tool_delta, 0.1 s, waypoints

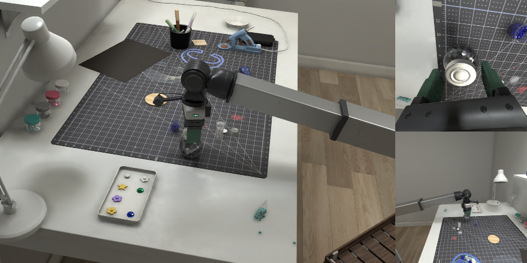R 35 810 1135, 0 100 0, -12 0 99, 68. Camera 896, 4 58 81, 100 -6 0

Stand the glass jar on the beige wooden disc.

R500500502500500499500
